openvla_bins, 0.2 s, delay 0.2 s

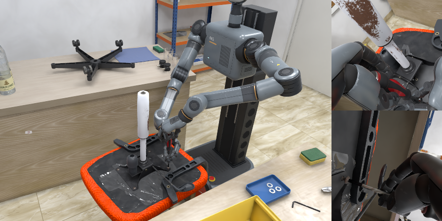R 10 231 1291, -33 85 -41, 93 22 -30, 0, tips 17 42 123, 24 53 124, 6 49 125, -13 47 121. L 17 125 1208, -1 79 61, 99 -8 12, 22, tips 19 -28 123, 25 -68 124, 6 -66 124, -13 -40 60. Camera 1584, 3 -84 -54

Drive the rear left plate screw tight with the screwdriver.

128 128 128 128 128 128 0 128 128 128 128 128 128 128 128 128 128 128 128 128 128 128 127 168 159 21 128 128 128 128 128 128 128 128 128 128 127 127
